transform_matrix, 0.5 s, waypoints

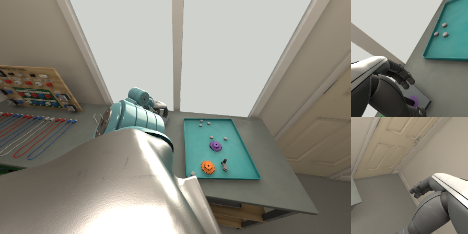R 459 -111 506, 0 0 -100, 100 0 0, 96, tips 15 -12 123, 21 106 124, 4 106 125. L 176 590 114, 0 0 -100, -81 -59 0, 48, tips 15 -15 124, 24 -78 125, 6 -79 125. Base. Head 71 42. Camera 92 79 578, 24 71 -66, 95 -32 0
right matrix: 0.000 1.000 -0.001 0.459 1.000 0.000 -0.001 -0.111 -0.001 -0.001 -1.000 0.506; gripper: 0.096; thumb: 0.015 -0.012 0.123; index: 0.021 0.106 0.124; middle: 0.004 0.106 0.125
left matrix: 0.589 -0.808 -0.004 0.176 -0.808 -0.589 0.001 0.590 -0.003 0.002 -1.000 0.114; gripper: 0.048; thumb: 0.015 -0.015 0.124; index: 0.024 -0.078 0.125; middle: 0.006 -0.079 0.125
base: 0.000 0.000 0.000
head: 1.243 0.727

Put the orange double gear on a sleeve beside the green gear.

right matrix: 0.000 1.000 -0.001 0.459 1.000 0.000 0.000 -0.111 0.000 -0.001 -1.000 0.506
left matrix: 0.048 -0.999 0.000 0.252 -0.999 -0.048 -0.007 0.439 0.007 0.000 -1.000 0.090
